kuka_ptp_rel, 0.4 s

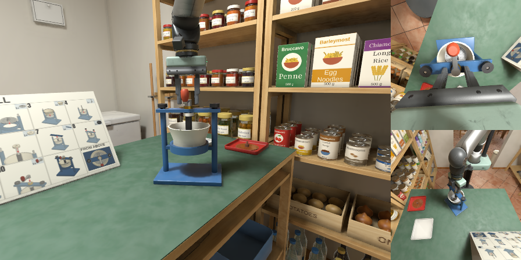R joints 5 39 -30 74 19 72 18, 594 -241 240, 0 0 -100, 81 58 0, 40. Torso joints 579. Base. Camera 166 212 292, 65 -73 -22, -75 -66 -2

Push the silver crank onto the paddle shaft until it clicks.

PTP_REL {A1 0.12, A2 -1.42, A3 -0.32, A4 -2.77, A5 -0.83, A6 3.93, A7 0.73}
